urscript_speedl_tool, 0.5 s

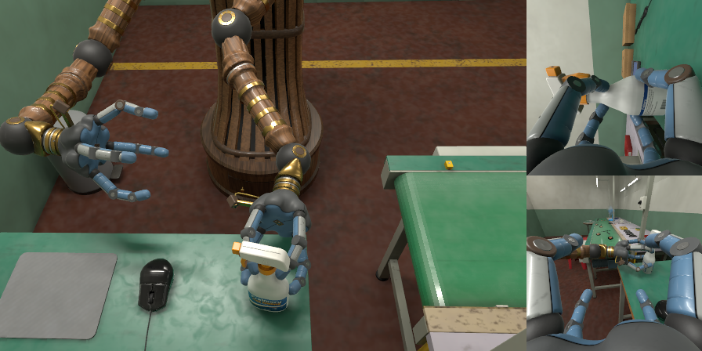R -264 594 535, 98 5 -17, -16 71 -69, 148, tips 0 -84 179, 83 0 179, 0 83 179, -83 0 179. L -12 688 312, -22 1 -98, -69 71 16, 75, tips 0 62 178, 28 3 178, -3 -32 178, -65 -3 178. Camera 801, -2 78 62, 100 3 0

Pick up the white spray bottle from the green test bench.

speedl(in_tool([0.000, 0.001, 0.000, 0.00, 0.00, 0.00]), a=5) # right
rq_move(61) # right
set_thumb([0.000, 0.000, 0.000]) # right
set_index([0.000, 0.000, 0.000]) # right
set_middle([0.000, 0.000, 0.000]) # right
set_ring([0.000, 0.000, 0.000]) # right
speedl(in_tool([0.039, -0.026, -0.040, -0.14, 0.14, 0.01]), a=5) # left
rq_move(178) # left
set_thumb([0.000, 0.000, 0.000]) # left
set_index([0.003, -0.005, 0.002]) # left
set_middle([0.003, -0.002, 0.002]) # left
set_ring([0.002, 0.007, -0.001]) # left
